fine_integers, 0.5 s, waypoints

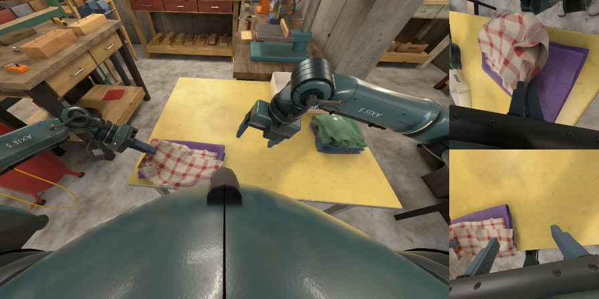R 388 -90 982, 21 27 -94, -14 -94 -30, 90. L 409 254 887, 2 -68 -73, 9 73 -68, 4. Base. Head 0 54. Camera 102 0 1324, 58 0 -81, 0 -100 0
38752,-9038,98234,-28285,2385,-2684,8967,40910,25382,88670,1215,28685,-11352,370,0,0,0,-9,9480

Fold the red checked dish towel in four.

38755,-9035,98236,-28285,2389,-2685,8967,40445,27172,87287,-736,27966,-11821,602,18,58,-1,-8,9469
